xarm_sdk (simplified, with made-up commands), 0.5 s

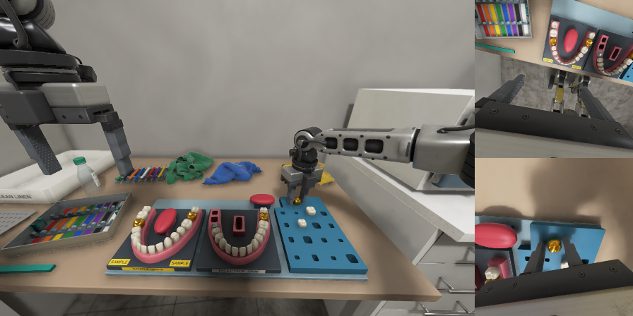R 543 -188 46, 0 0 -100, 29 -96 0, 36. L 352 244 273, 0 0 -100, 0 -100 0, 110. Base. Camera 132 1 395, 90 1 -43, 1 -100 0
right.set_servo_cartesian([543.5, -188.1, 45.9, -179.9, 0.0, 17.1])
right.set_gripper_position(274)
left.set_servo_cartesian([352.4, 244.2, 273.2, 180.0, 0.0, 0.1])
left.set_gripper_position(850)
base.move(0.0, 0.0, 0.0)

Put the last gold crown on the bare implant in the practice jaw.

right.set_servo_cartesian([543.4, -188.2, 47.9, -179.9, 0.0, 17.1])
right.set_gripper_position(0)
